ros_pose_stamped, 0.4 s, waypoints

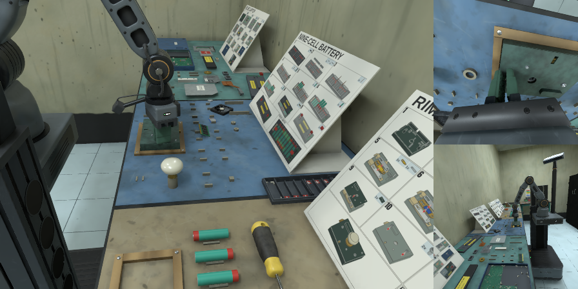R 88 -344 841, 0 0 -100, 94 34 0, 8. Base. Camera -597 -371 1225, 85 -15 -51, -15 -99 4
pose: {position: {x: 0.0879, y: -0.3436, z: 0.8411}, orientation: {x: -0.574, y: -0.819, z: 0.000, w: 0.000}}
gripper: {position: 0.0080}
base: {forward: 0.0000, left: 0.0000, turn_left: 0.000}

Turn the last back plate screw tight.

pose: {position: {x: 0.0879, y: -0.3437, z: 0.8431}, orientation: {x: -0.573, y: -0.819, z: 0.000, w: 0.000}}
gripper: {position: 0.0230}
base: {forward: -0.0001, left: 0.0000, turn_left: 0.000}
